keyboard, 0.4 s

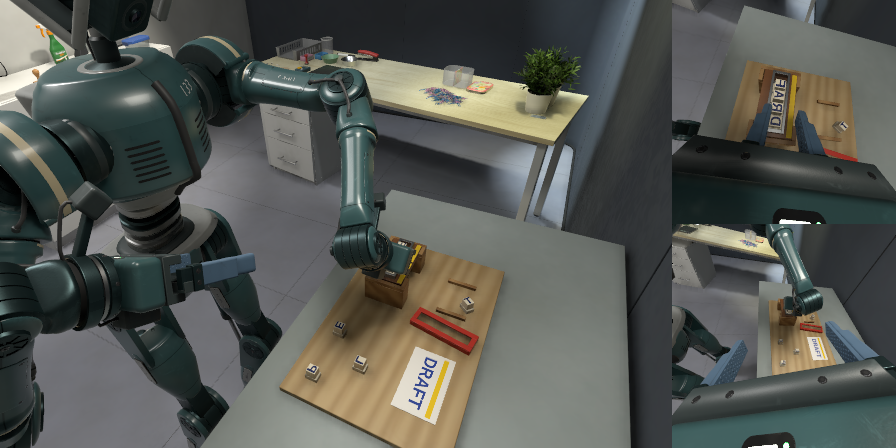R -163 332 357, 57 44 70, 82 -37 -43, 110. L 94 549 597, 37 68 64, 86 0 -50, 34. Base. Camera 675, -2 61 79, 100 4 0

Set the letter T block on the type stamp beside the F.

L> d52 r13 s19 i1 e15 z4
